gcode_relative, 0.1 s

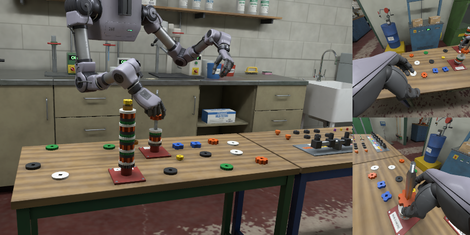R 495 -171 168, -10 45 -89, 99 12 -5, 30, tips 16 13 124, 23 72 126, 5 45 63, -12 43 56, -28 41 51. L 482 317 322, -18 -42 -89, -95 31 5, 45, tips 15 -17 124, 23 -77 125, 5 -77 125, -11 -40 66, -27 -38 59. Base. Camera 1377 -1170 493, -60 77 -24, 78 62 6

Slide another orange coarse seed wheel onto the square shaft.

T1 G91 G1 X0.3 Y-0.4 Z-12.7 A0.0 B0.0 C0.0 S15.4
